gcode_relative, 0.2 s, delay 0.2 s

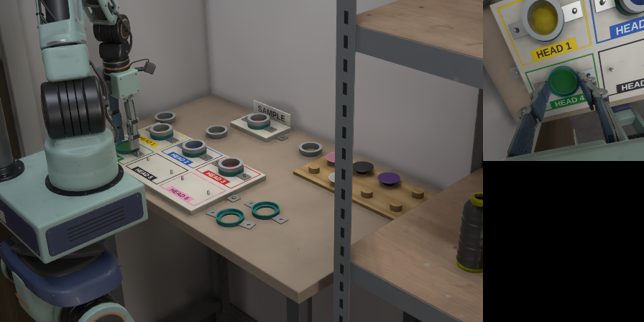R 304 320 47, 0 0 -100, 2 -100 0, 55. Base. Camera -537 -1224 876, 54 70 -47, 77 -63 -5

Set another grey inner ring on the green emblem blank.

G91 G1 X10.6 Y4.9 Z15.1 A0.0 B0.0 C0.0 S68.4
